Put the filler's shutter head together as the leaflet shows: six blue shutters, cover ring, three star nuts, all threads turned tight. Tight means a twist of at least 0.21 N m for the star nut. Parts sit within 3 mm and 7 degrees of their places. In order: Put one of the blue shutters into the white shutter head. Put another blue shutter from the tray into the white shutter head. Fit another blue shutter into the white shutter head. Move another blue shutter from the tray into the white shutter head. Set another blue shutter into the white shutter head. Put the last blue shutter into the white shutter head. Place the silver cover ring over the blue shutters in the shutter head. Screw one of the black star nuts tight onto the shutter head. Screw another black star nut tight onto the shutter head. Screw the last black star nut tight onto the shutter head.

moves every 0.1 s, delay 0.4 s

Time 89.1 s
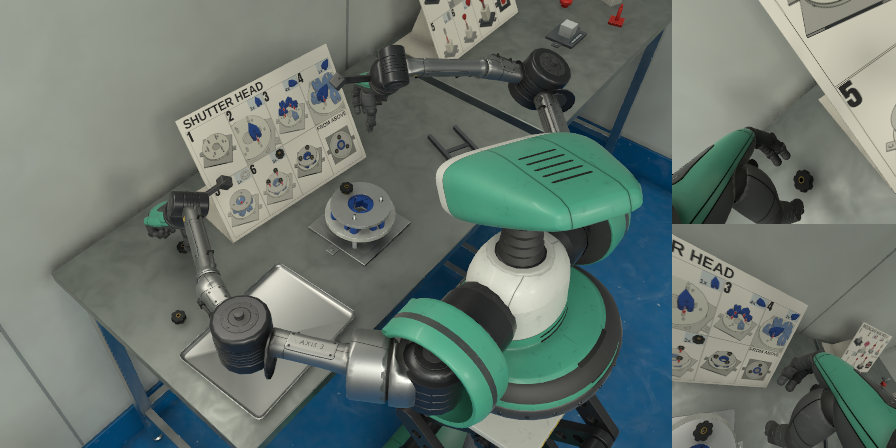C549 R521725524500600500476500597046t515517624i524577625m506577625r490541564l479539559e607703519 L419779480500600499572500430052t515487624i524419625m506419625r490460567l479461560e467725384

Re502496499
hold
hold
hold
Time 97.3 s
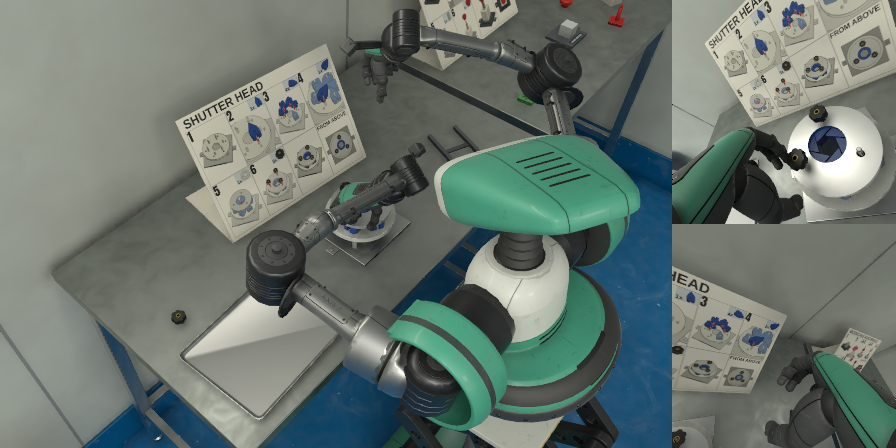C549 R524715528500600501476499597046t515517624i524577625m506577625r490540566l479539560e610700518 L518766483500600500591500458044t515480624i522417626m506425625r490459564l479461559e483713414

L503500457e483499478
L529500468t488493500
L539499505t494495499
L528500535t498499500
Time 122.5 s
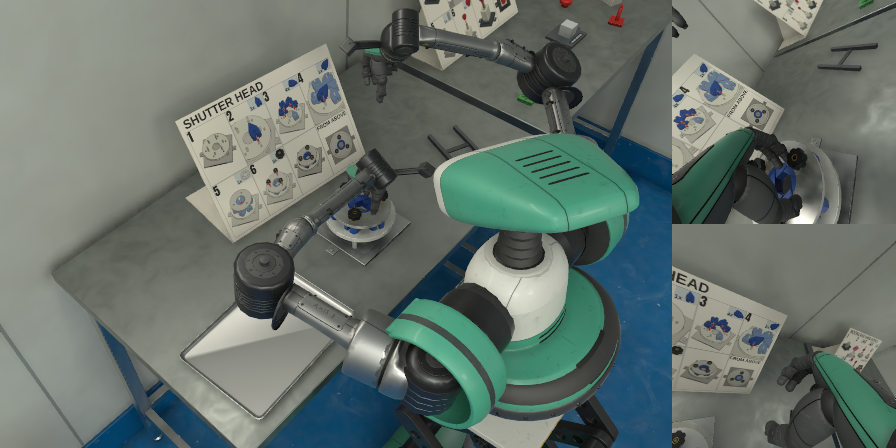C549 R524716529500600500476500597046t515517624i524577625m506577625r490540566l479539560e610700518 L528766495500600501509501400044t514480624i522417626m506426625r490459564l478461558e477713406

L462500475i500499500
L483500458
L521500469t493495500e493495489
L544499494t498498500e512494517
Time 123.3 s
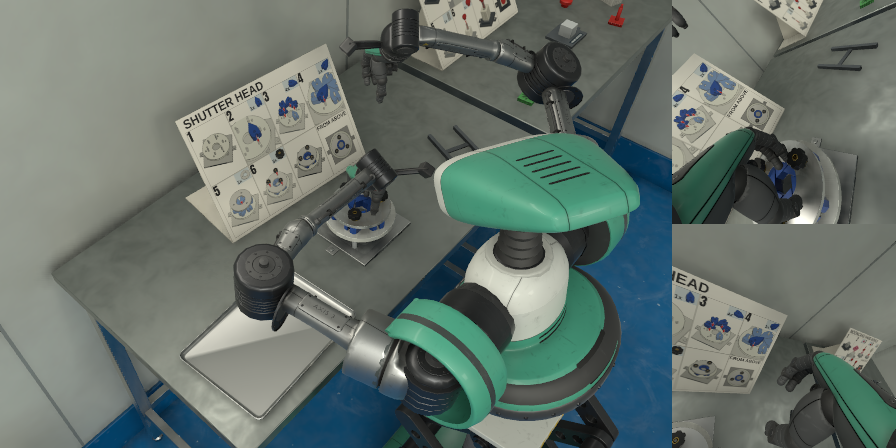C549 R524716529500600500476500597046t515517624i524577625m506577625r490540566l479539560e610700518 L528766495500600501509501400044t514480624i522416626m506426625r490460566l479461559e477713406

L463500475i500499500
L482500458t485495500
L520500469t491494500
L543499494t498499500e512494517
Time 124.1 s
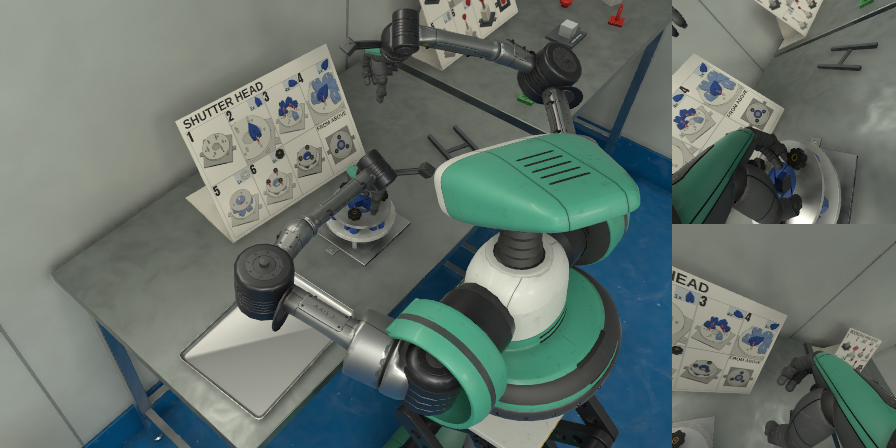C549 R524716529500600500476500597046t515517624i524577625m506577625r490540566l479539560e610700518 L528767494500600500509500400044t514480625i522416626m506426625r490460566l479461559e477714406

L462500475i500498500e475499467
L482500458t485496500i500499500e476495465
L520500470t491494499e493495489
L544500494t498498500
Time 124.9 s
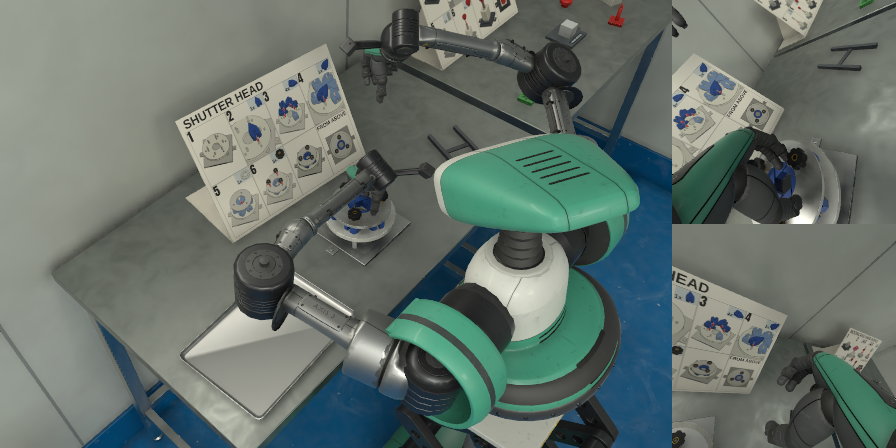C549 R524716529500600500476500597046t515517624i524577625m506577625r490540566l479539560e610700518 L528767495500600501509501400044t514480624i522417626m506426625r490460566l479461559e477714406

L462500476i500499500e476497468
L482500459t487496500
L521500469t492494499
L543500494t498499500
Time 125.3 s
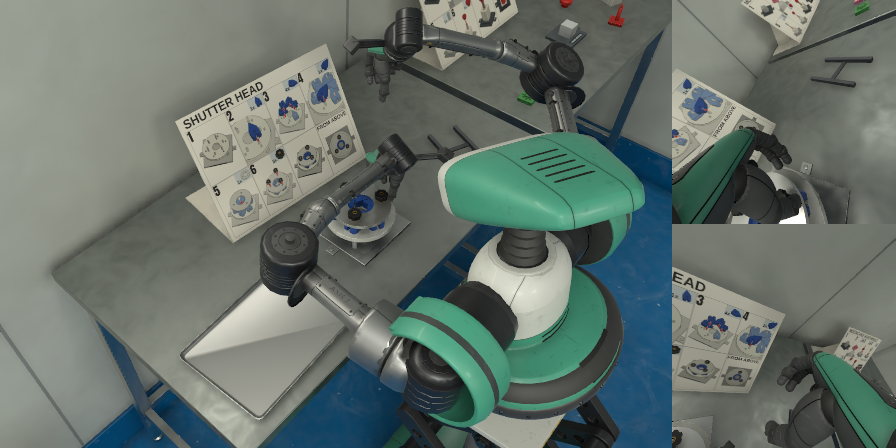C549 R526716530499600500476500597046t515517624i524577625m506577625r490540566l479539560e610700518 L532767506501600499507499400040t524482625i524427625m506426625r490460566l479461559e481715411

L540500523
L518500539t501500500i501511499
L479499530t501500500i500503500e507502509
L456500506i500500501e488501485
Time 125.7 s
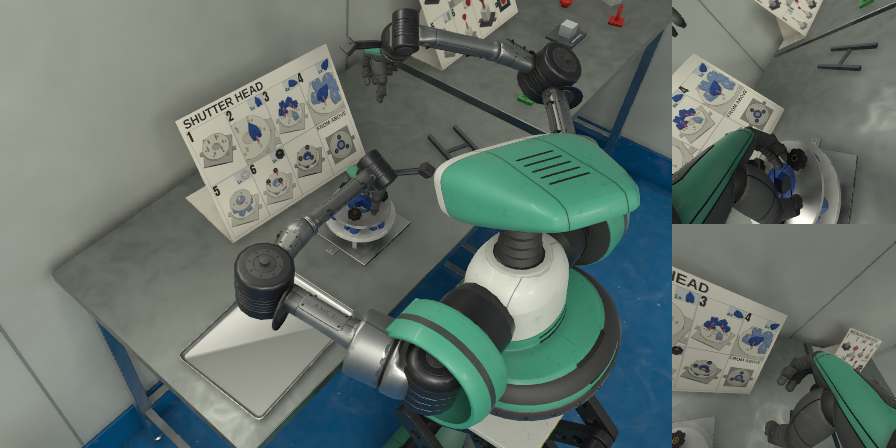C549 R524716529500600500476500597046t515517624i524577625m506577625r490540566l479539560e610700518 L528767495500600501509501400044t514480624i522416626m506426625r490460566l479461559e477714406

L462500476e477499470
L483500459i500499500e476498466
L521500469t492494499e493497489
L543499494t498498500e512497517
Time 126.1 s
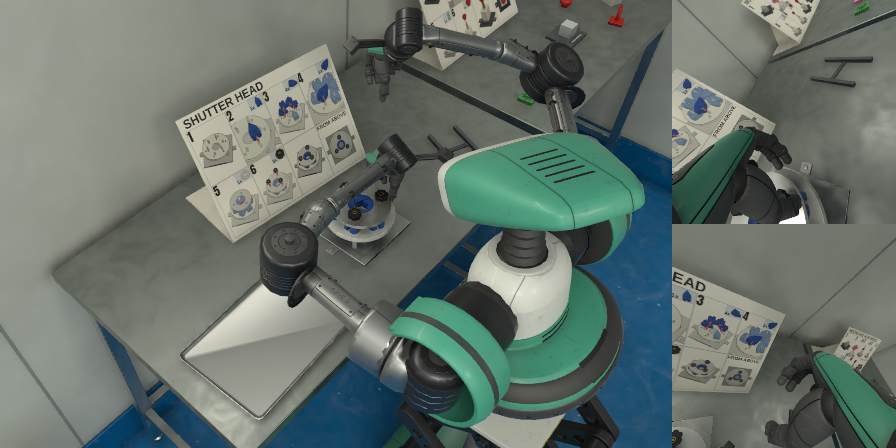C549 R526716530499600500476500597046t515517624i524577625m506577625r490540566l479539560e610700518 L532767506500600499507499400041t524482625i524427625m506426625r490460566l479461559e481715411

L540500524i501508499e524501534
L518501539t501500500i500511499e524504532
L479499530i500503500e506504508
L456499506i500499500e488502485
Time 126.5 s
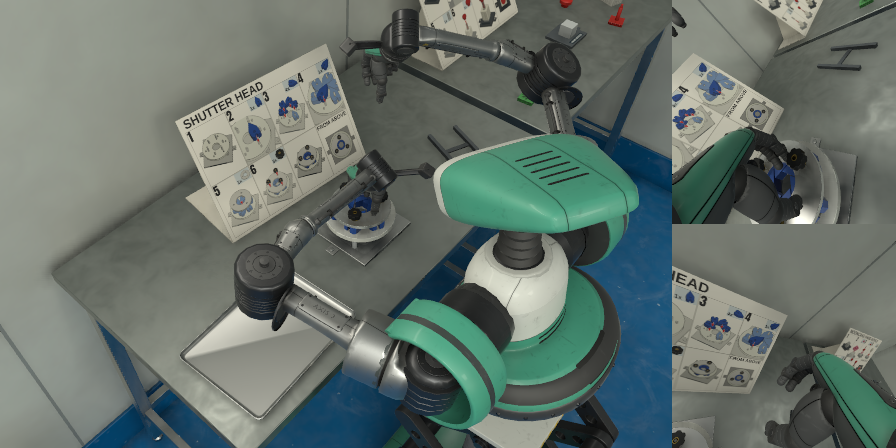C549 R524716529500600500476500597046t515517624i524577625m506577625r490540566l479539560e610700518 L528767495500600500509500400044t514480624i522416626m506426625r490460566l479461559e477714406

L463500476
L482500459i500499500
L520500469t492494499
L543499494t498498500
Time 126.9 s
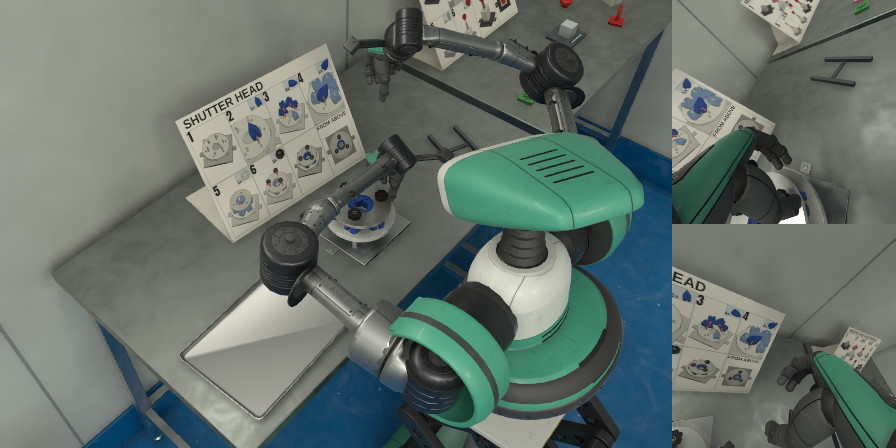C549 R526716530499600500476500597046t515517624i524577625m506577625r490540566l479539560e610700518 L532767506500600499507499400040t524482625i524428625m506426625r490460566l479461559e481715411

L540500524i501507500e524499534
L519500540t501500500i501512499e524500531
L479499530i500503500e507502509
L456500506i500499500e487503484
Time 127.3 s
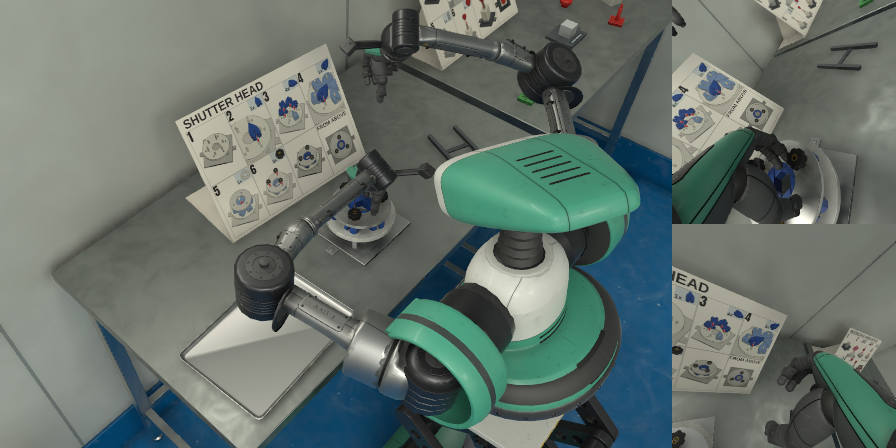C549 R524716529500600500476500597046t515517624i524577625m506577625r490540566l479539560e610700518 L528767494500600501509501400044t514480624i522416626m506426625r490460566l479461559e477715406

L462500475t497500500i500498500e475501467
L483500458t488497500i500499500e476497465
L521500469t492495500
L542500492t498498500
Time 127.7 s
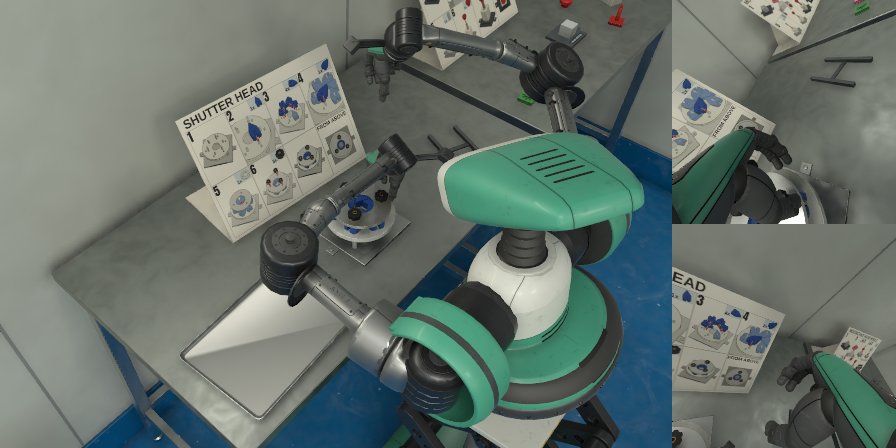C549 R526716530499600500476500597046t515517624i524577625m506577625r490540566l479539560e610700518 L532767506500600499507499400039t523481624i524428625m506426625r490460566l479461559e481715411

L529500511t500499500i501507500
L503500517i501513499
L488499513i500504500m501507499
L492500505i500500499
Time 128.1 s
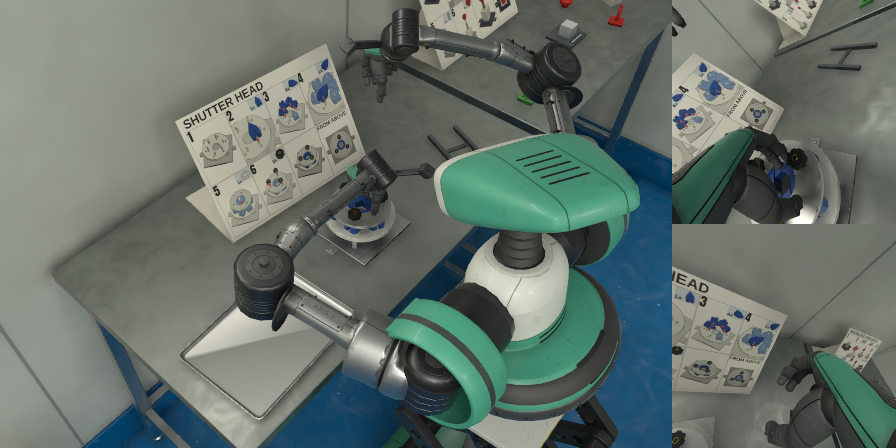C549 R524716529500600500476500597046t515517624i524577625m506577625r490540566l479539560e610700518 L528767494500600501509501400045t514481625i522415626m506426625r490460566l479461559e476714406

L497500501i500498500m500500499
Lm500499500
hold
hold
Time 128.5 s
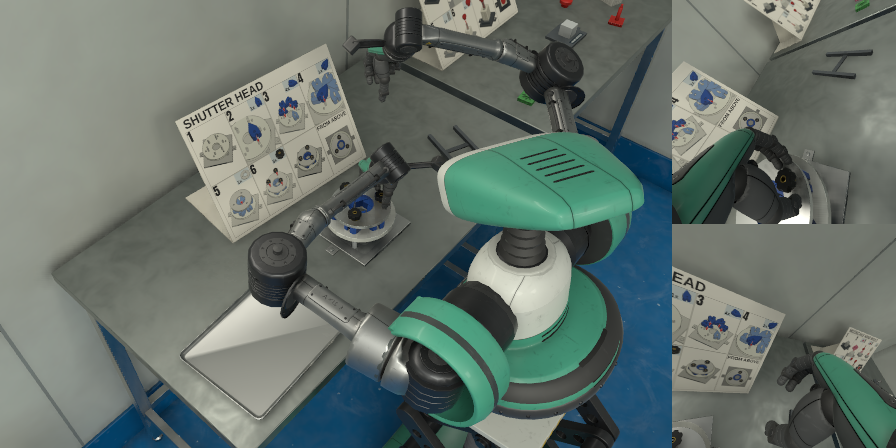C549 R526716529500600500476500597046t515517624i524577625m506577625r490540566l479539560e610700518 L531767500500600499507499400038t515480624i524428625m506427625r490460566l479461559e479716409

L501499500
L501499500
hold
hold
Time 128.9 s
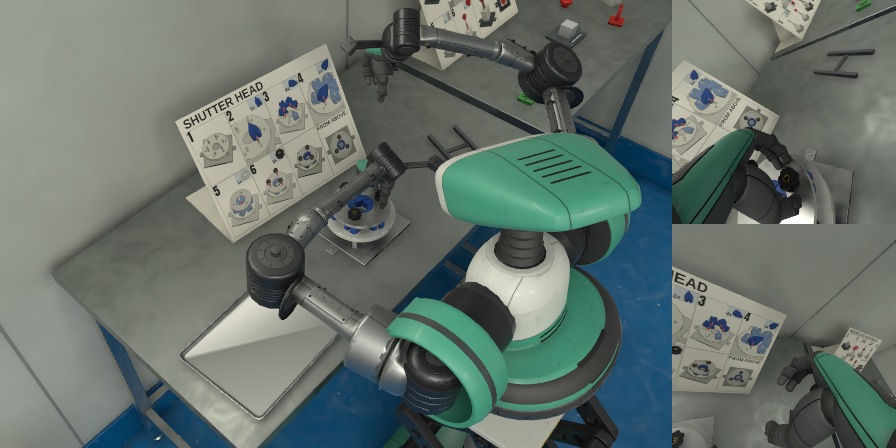C549 R525716529500600500476500597046t515517624i524577625m506577625r490540566l479539560e610700518 L530767500500600500507500400039t515480624i524426625m506426625r490460566l479461559e478716409

L490500487
L484501476e485497477
L507500482
L535500499i499506500
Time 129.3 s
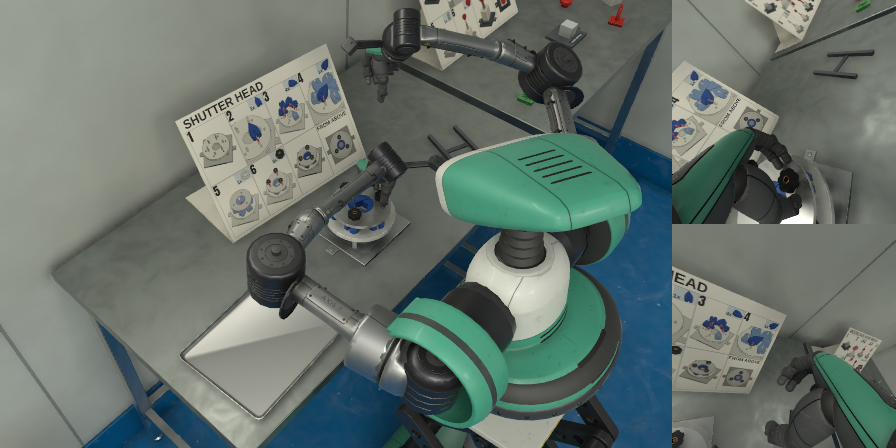C549 R525716529500600500476500597046t515517624i524577625m506577625r490540566l479539560e610700518 L530767500500600500507500400039t515480624i524426625m506426625r490460566l479461559e479716409

L536501524i500512499
L516501539i500510499m501507499
L478499531i500502500m500504499
L457500506i500499500e487501484
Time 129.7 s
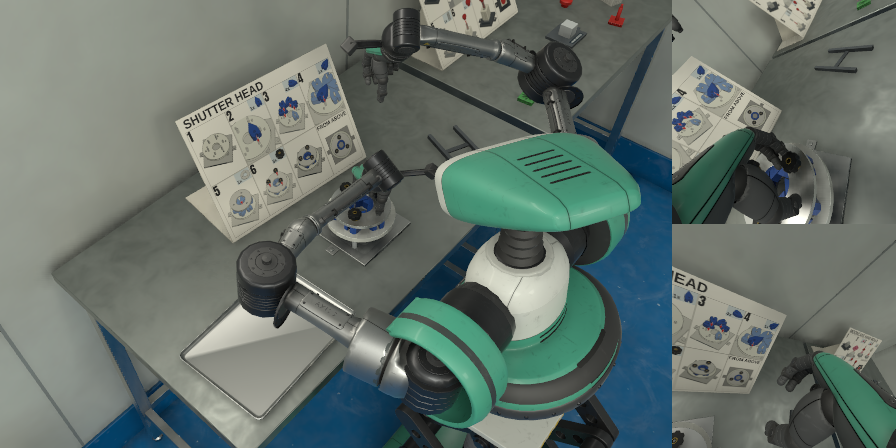C549 R524716529500600500476500597046t515517624i524577625m506577625r490540566l479539560e610700518 L531767495500600500509500400045t515480624i524420626m505419626r490460566l479461559e477715407

L463500475i500498500e477497470
L483501458t485496500e477497467
L519500469t489494499e493496489
L543500494t498499499
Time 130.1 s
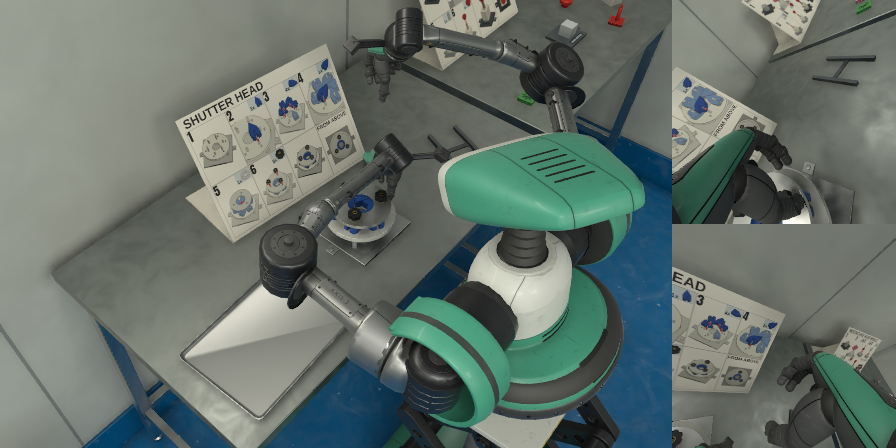C549 R526716530499600500476500597046t515517624i524577625m506577625r490540566l479539560e610700518 L530767505501600499507499400041t529483625i524428625m506426625r490460566l479461559e481716412

L540500524t501500500
L521500540i501512499m501500500
L483500530i500504500m502502500
L458500506i500500501
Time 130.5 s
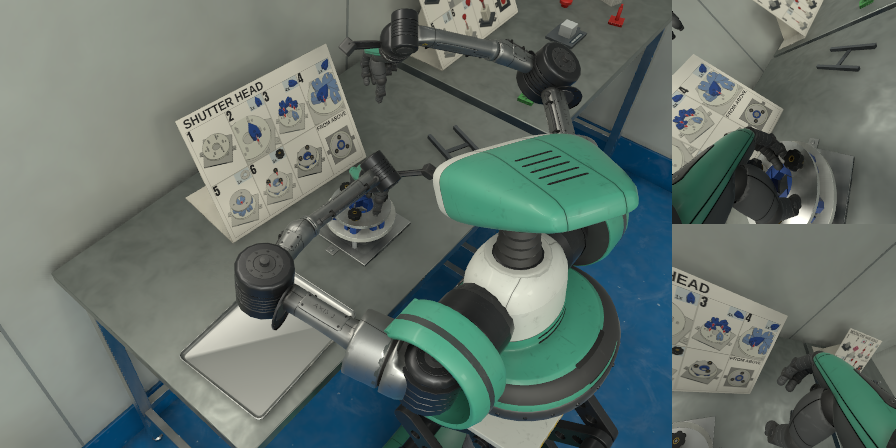C549 R524716529500600500476500597046t515517624i524577625m506577625r490540566l479539560e610700518 L530767495499600500510500400043t514480624i522417626m505426625r490460566l479461559e477714406

L463500475i500499500e476499469
L483501458t490499500i500499500e477495467
L516500469t485496500e493495489
L542499494t496499500e512497517
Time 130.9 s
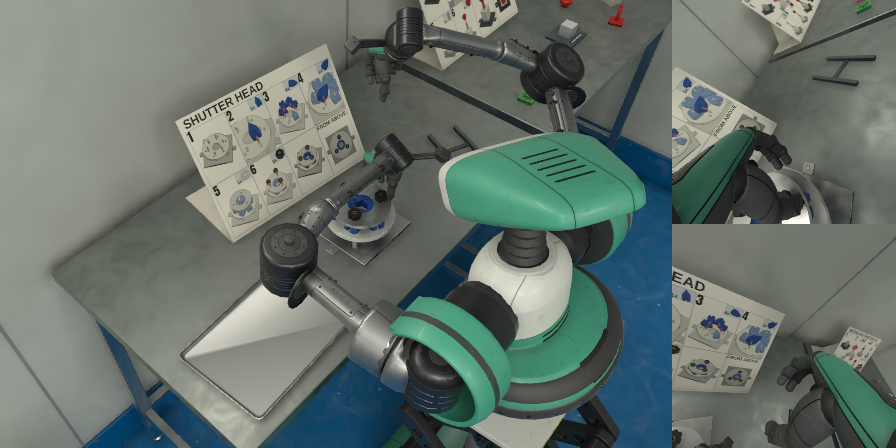C549 R527716530499600500476500597046t515517624i524577625m506577625r490540566l479539560e611700518 L531767506501600499507499400040t528481624i524427625m506426625r490460566l479461559e481717412

L539500523i501509499e523499532
L521500540i501512499
L483500531i500504500
L458500506i500500501
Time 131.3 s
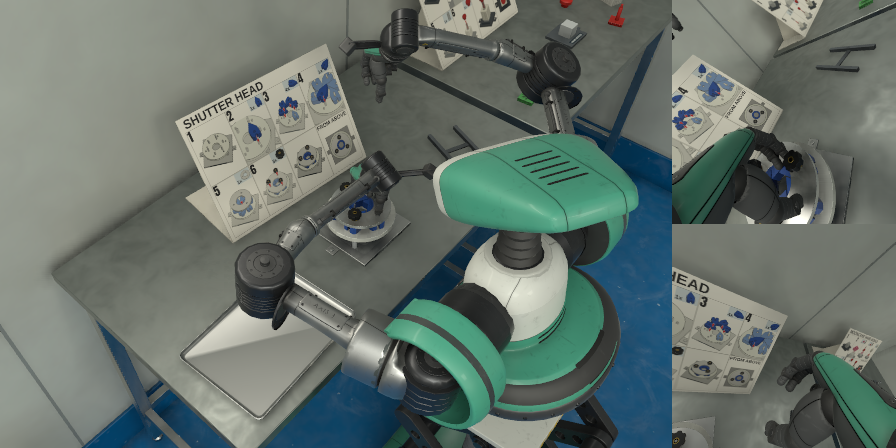C549 R524716529500600500476500597046t515517624i524577625m506577625r490540566l479539560e610700518 L530767495499600500510500400044t515480625i523417626m505426626r490460566l479461559e477715406

L463500475i500499500
L482501457t489502500i500499500e476497466
L510501465t479511502e490495485
L538499491t489503500e511497516
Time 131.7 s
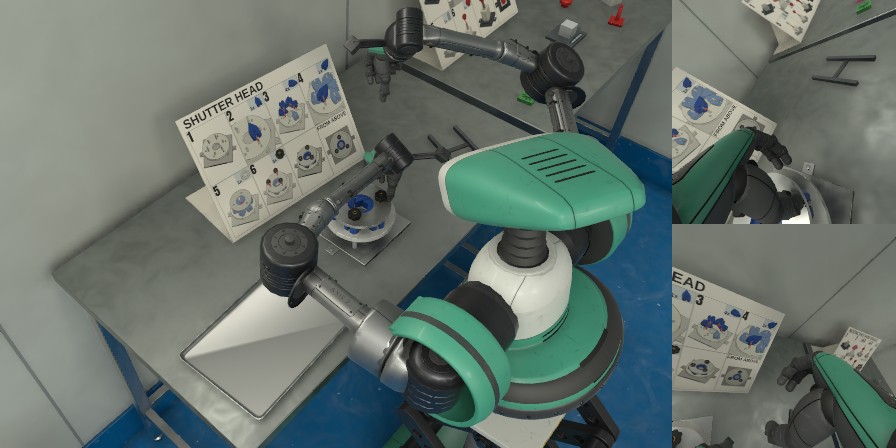C549 R527716530499600500476500597046t515517624i524577625m506577625r490540566l479539560e611700518 L531767506501600499507499400037t529479624i524427626m507426626r490460566l479461559e481716412

L538500523t496500500i501510499e523499532
L521501541i501513499
L484499532i500504499m501504499
L460500508i500499500
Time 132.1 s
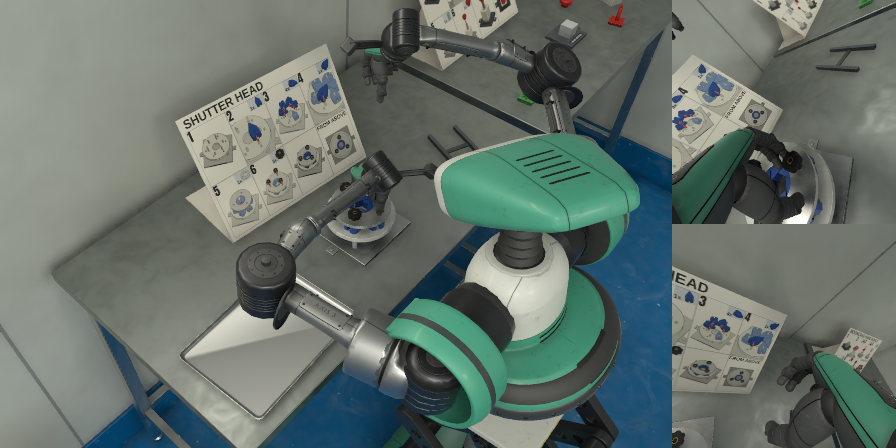C549 R523716529500600500475500597046t515517624i524577625m506577625r490540566l479539560e610700518 L530767495500600501510501400046t516481624i523416626m505424626r490460566l479461559e477715406

L473500488
L497501480t490499500e491496488
L505501484t484503501
L503500493t487502500
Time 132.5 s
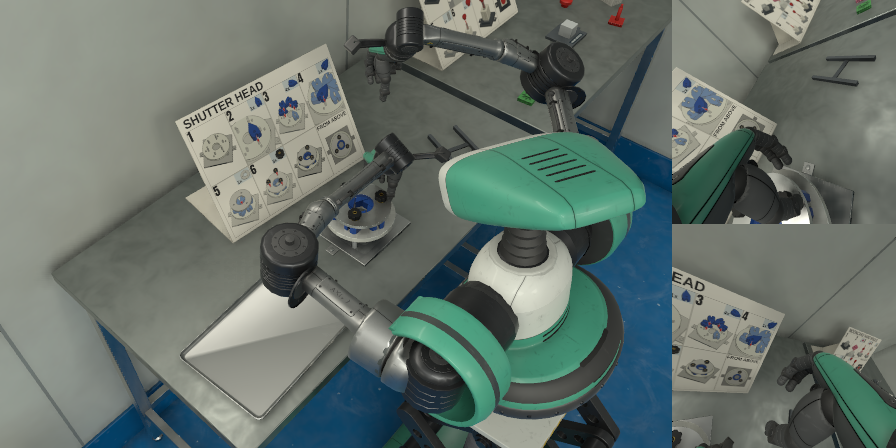C549 R527716530499600500476500597046t515517624i524577625m506577625r490540566l479539560e611700518 L531767506501600499507499400040t528482624i524428625m507426625r490460566l479461559e481716412

Lt494500500
Lt497500500
Lt500499500
Lt501500500
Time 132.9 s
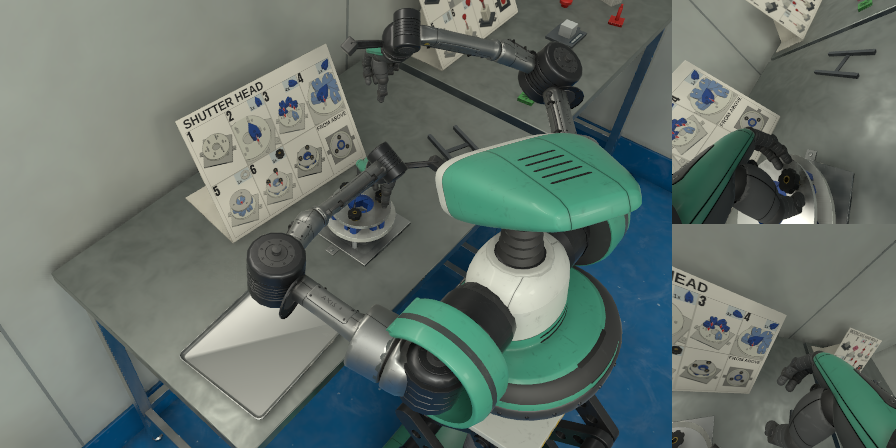C549 R525716529500600500476500597046t515517624i524577625m506577625r490540566l479539560e610700518 L530767500500600500508500400039t516481624i524426625m507427625r490460566l479461559e478715409

L500499500500504500500t501494500i500505500m500505500
L500499499500511500500t501488500i500511500m500511500
L500499499500517500500i500512500m500511500
L500500499500519500500t500493498i499502499m500502499r500500499
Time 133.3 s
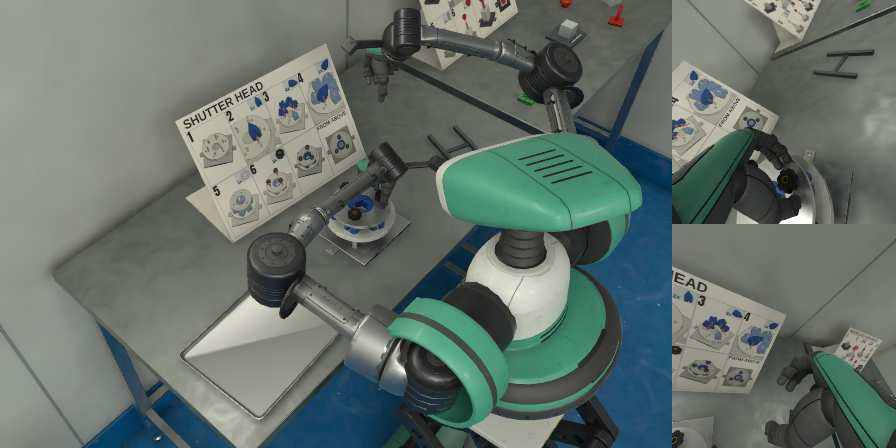C549 R525716529500600500476500597046t515517624i524577625m506577625r490540566l479539560e610700518 L531767500500600500507500400039t514480624i524426625m507427625r490460566l479461559e479715409

L499500499500519500500t501483494i499504498m499505496r500500497l500500498
L499500500500519500500t501472489i498508496m499510494
L499500501500519499500t501472489i498511496m499512495r500500497l501500497
L499499501500517499500t499473489m500512495r500500497
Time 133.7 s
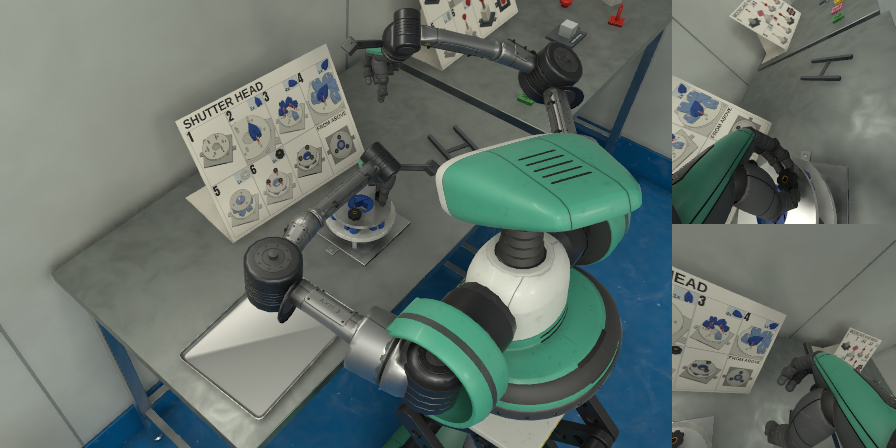C549 R525716529500600500476500597046t515517624i524577625m506577625r490540566l479539560e610700518 L531767500500600500487500401023t516473625i524436625m507434626r490460566l479461559e477717407

L499499501500516500500t498471488i499513496m500514495l501500498
L500499501500517500500t496472489r500500497l500500498
L500499501500518500500l500500498
L500500501500518500500t494471488r500500497l500500498e503506504
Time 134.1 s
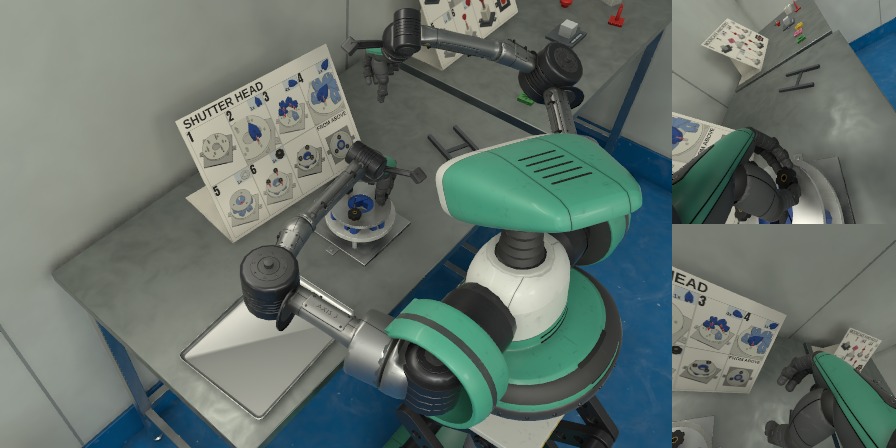C549 R525716529500600500476500597046t515517624i524577625m506577625r490540566l479539560e610700518 L531767499501600499461500408019t520470623i523436624m505435624r490460562l479461556e476720406

L501500500500518500500t493473489m500511495l500499498
L501500500500519500500
L501500500500517500500t491475490i498512496m501509496r499499499l500499499
L501500500500512500500t489475490r499499499l500499499
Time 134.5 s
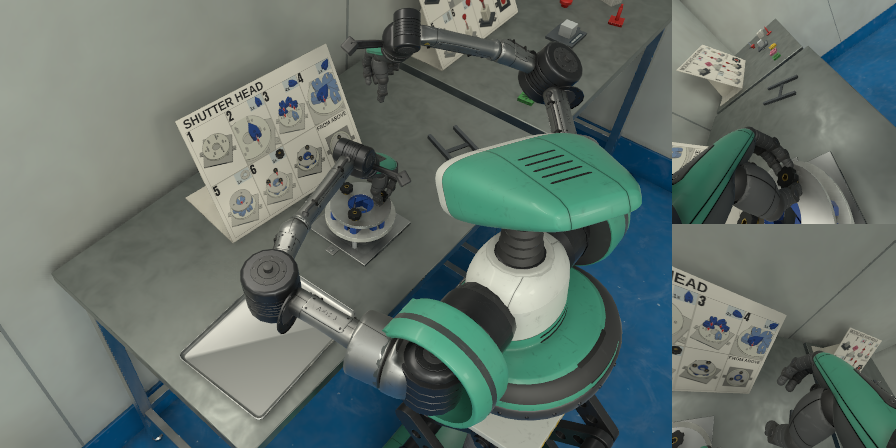C549 R525716529500600500476500597046t515517624i524577625m506577625r490540566l479539560e610700518 L530767500500600500438500422018t522469624i524436624m505438624r491460559l479461553e477723407

L501500499500508500500t488476490m501507497
L500499500500499500500t487476490r500499499l500499499
hold
Lt487476490r500498499
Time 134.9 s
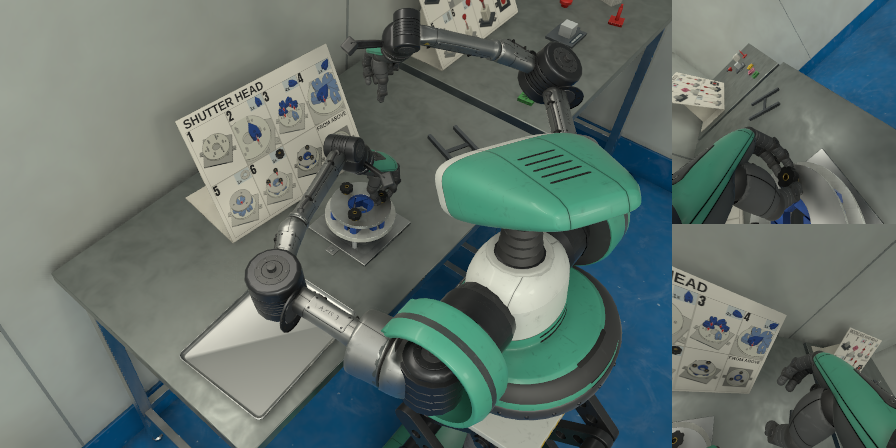C549 R525716529500600500476500597046t515517624i524577625m506577625r490540566l479539560e610700518 L530767500500600500424500434017t522469623i523435625m505438624r490459557l479459552e479726409

L501500500
Lt487476490
Lt495483494i499510497m501506497
L501499500t496494498i500503499m500502499
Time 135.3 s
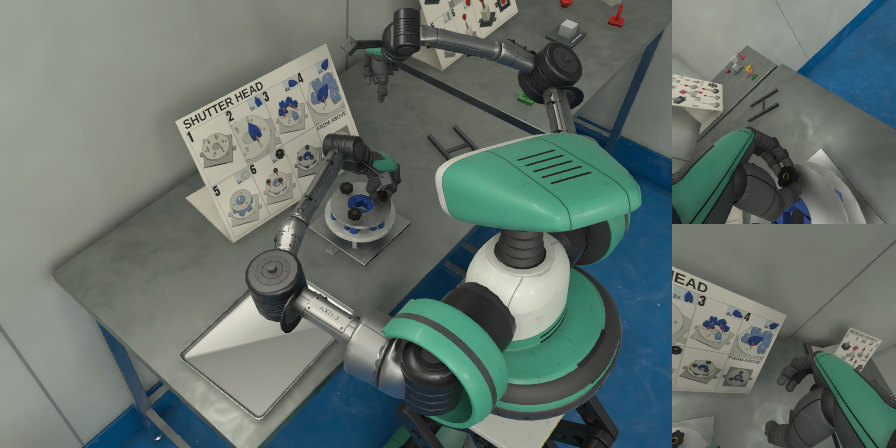C549 R525716529500600500476500597046t515517624i524577625m506577625r490540566l479539560e610700518 L530767500500600500426500433018t520469623i523435625m505438624r490458556l478458551e479726409

L501498500t501500500i500499500m500499500
Lt500501500i500499500
L500496500t499501500i500498500m500498500
L500488500t499501500i500498500m500498500
L500479498t498506500i500494500m500494500r500501501l500501501
L499468492t496513500i500488501m501488501r500500503l500500503
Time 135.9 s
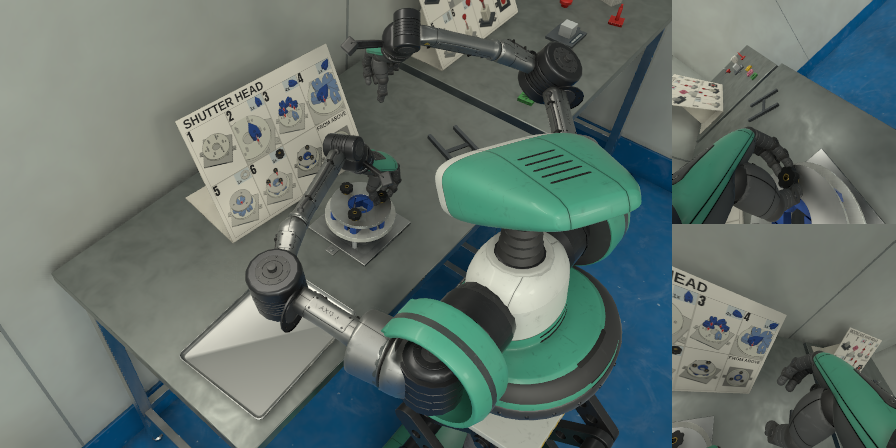C549 R525716529500600500476500597046t515517624i524577625m506577625r490540566l479539560e610700518 L530767500500600500425500434022t521472624i523434625m505436624r490457556l478458551e479726409

L498461484t496517500i500484501m501483501r500501503l500501503e492481489
L497457472t497518500i500482500m501482500r500502507l501503504e487479481
L496458464t498512500i500489500m500487500l501502505e485482475
L496464464i500496500m500493500r500500504l500500503e486486474
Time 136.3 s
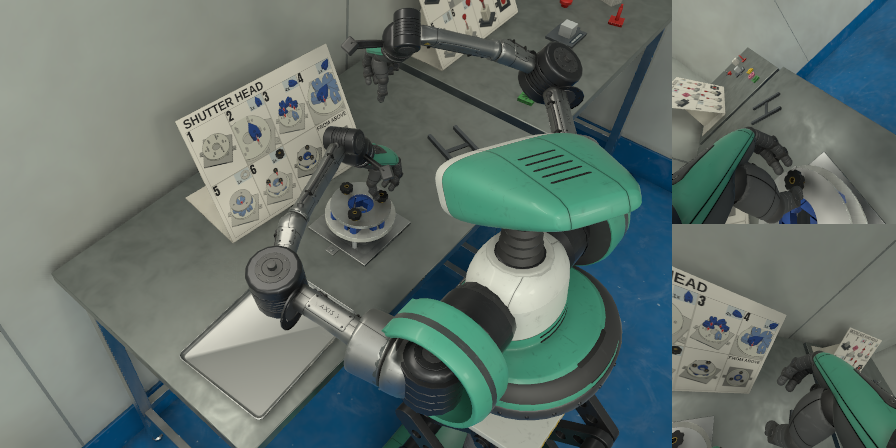C549 R525716529500600500476500597046t515517624i524577625m506577625r490540566l479539560e610700518 L530759499500600500425500434035t519478624i523427625m505430624r490458557l478459552e478723408

L497471469t499502500r500500502l500500503
L498480477r500500502
L498485484
L499492492
